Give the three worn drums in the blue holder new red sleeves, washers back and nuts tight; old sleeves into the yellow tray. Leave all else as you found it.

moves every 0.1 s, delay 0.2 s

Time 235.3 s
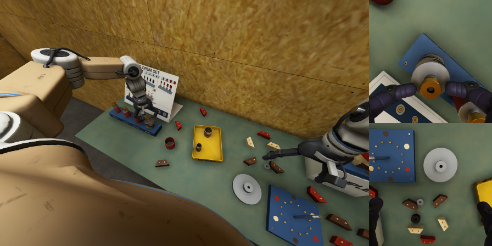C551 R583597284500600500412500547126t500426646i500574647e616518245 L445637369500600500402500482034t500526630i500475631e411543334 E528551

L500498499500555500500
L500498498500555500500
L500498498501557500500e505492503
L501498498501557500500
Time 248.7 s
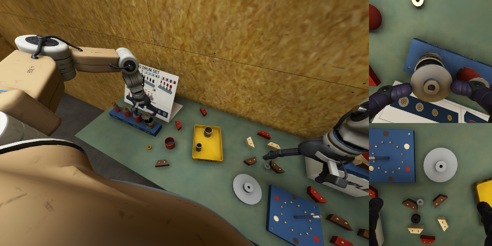C551 R583597284500600500412500547126t500426646i500574647e616517245 L445628367500600500400500508046t500533632i500470631e409536334 E528551

L473498462
L473504462
L476511465
L483522474i500507498
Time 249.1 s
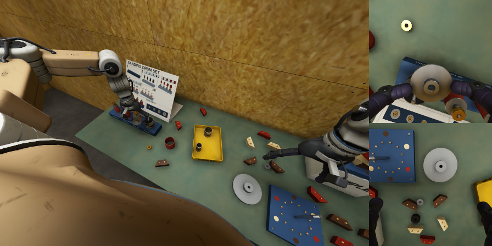C551 R583597284500600500412500547126t500426646i500574647e616517245 L436627356500600501400500508046t500533632i500470631e396536327 E528551

L489533483t500495498
L494542491i500508498
L498544496t500494497i500509497
L500541498e514513510
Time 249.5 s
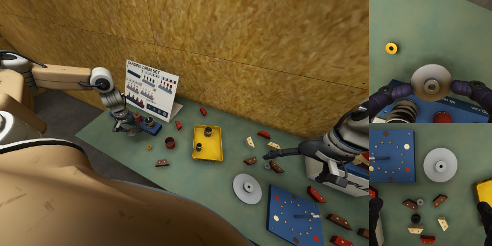C551 R583597284500600500412500547126t500426646i500574647e617517245 L428639345500600500400500508046t500533632i500470631e389540321 E528551

L500535499t500492497i500511496
L501525499
L500518498t500491497i500513495
L500511499
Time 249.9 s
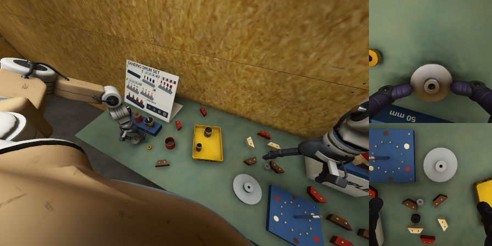C551 R583597284500600500412500547126t500426646i500574647e617518245 L428657344500600499400500508046t500533632i500470631e394546325 E528551

L501507499
L501503499
hold
hold
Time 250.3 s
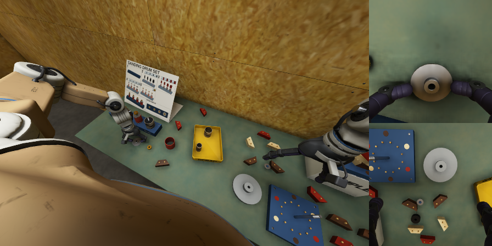C551 R583597284500600500412500547126t500426646i500574647e617518245 L428662345500600500400500508046t500533632i500470631e397550326 E528551

Lt500493498i500511496
Lt500497499i500504499
Lt500501501i500499500
Lt500502503i500497500
hold
Li500498501
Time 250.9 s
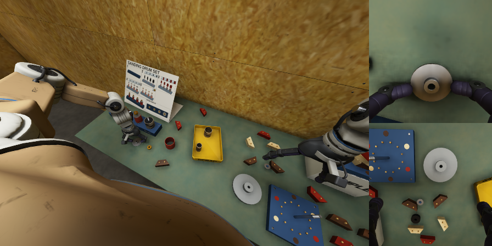C551 R583597284500600500412500547126t500426646i500574647e617518245 L428662345500600500400500508047t500533632i500470631e397550326 E528551

hold
Lt500502501
L500498499t500503502i500496505
L500489499t500510510i500490513
L500478498t500509511
L501464498t500504506
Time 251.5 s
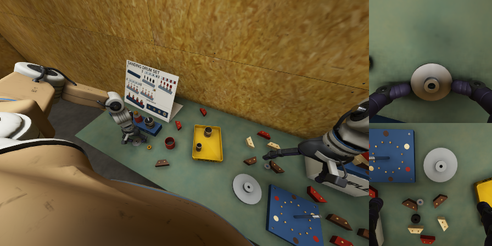C551 R583597284500600500412500547126t500426646i500574647e616518245 L428662345500600500400500508052t500535634i500466633e397550326 E528551

L501454499
L501449499
L501448500
L505453506t500501500
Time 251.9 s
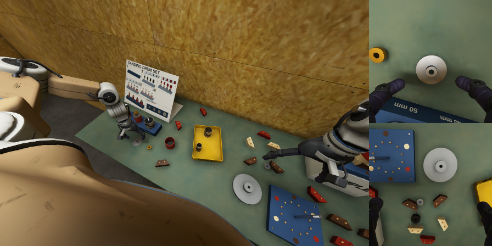C551 R583597284500600500412500547126t500426646i500574647e617518245 L428648345501600501400501508068t500542645i500457645e391544322 E528551

L511461514
L520474524e523488520
L526484533e533490526
L528493535e539495526
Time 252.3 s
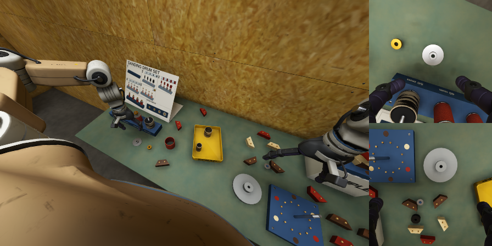C551 R583597284500600500412500547126t500426646i500574647e617518245 L430629348501600501400501508069t500543644i500457645e389538321 E528551

L527497534e539499523
L522501527e534500518
L516508519
L509519510
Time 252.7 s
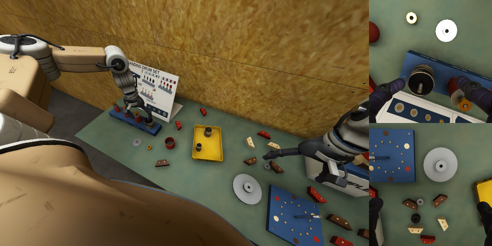C551 R583597284500600500412500547126t500426646i500574647e616517245 L441625362500600499400500508069t500543644i500457645e403535331 E528551

L504529503
L501531500
L500527498
L499521498
